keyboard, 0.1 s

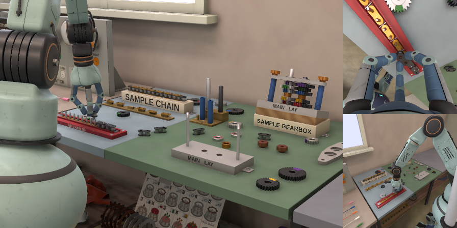R -257 417 1483, 5 100 6, 97 -3 -25, 15, tips 0 -15 145, 17 10 147, -10 6 145. Base. Camera 480, 0 28 96, 100 1 0

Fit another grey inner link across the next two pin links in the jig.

> x15
